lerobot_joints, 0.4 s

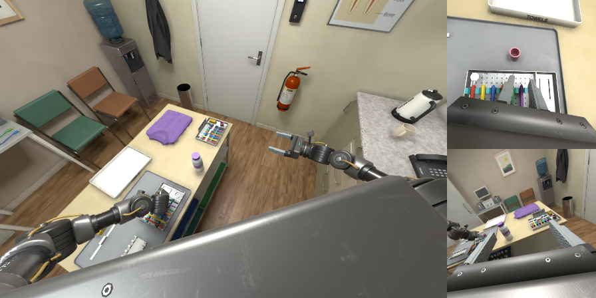R joints -10 57 -16 94 -14 31 -131, 478 -378 298, 69 71 -15, 70 -70 -14, 110. L joints 34 32 -89 89 -19 -79 -40, 443 279 62, 46 39 -80, 65 -76 0, 29. Torso joints 933. Base. Camera 119 -19 881, 54 -15 -83, -26 -96 0
{"right_j1.pos": -9.9, "right_j2.pos": 57.2, "right_j3.pos": -15.7, "right_j4.pos": 94.3, "right_j5.pos": -14.1, "right_j6.pos": 31.2, "right_j7.pos": -130.9, "right_grip.pos": 100, "left_j1.pos": 33.6, "left_j2.pos": 32.3, "left_j3.pos": -89.1, "left_j4.pos": 88.6, "left_j5.pos": -18.8, "left_j6.pos": -78.7, "left_j7.pos": -39.7, "left_grip.pos": 26, "t1.pos": 933.4, "forward.pos": 0.0, "left.pos": 0.0, "turn_left.pos": 0.0}

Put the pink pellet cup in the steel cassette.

{"right_j1.pos": -9.9, "right_j2.pos": 57.2, "right_j3.pos": -15.7, "right_j4.pos": 94.4, "right_j5.pos": -14.1, "right_j6.pos": 31.1, "right_j7.pos": -130.9, "right_grip.pos": 100, "left_j1.pos": 48.6, "left_j2.pos": 39.1, "left_j3.pos": -114.6, "left_j4.pos": 88.1, "left_j5.pos": -4.5, "left_j6.pos": -60.8, "left_j7.pos": -47.6, "left_grip.pos": 37, "t1.pos": 933.4, "forward.pos": 0.0, "left.pos": 0.0, "turn_left.pos": 0.0}
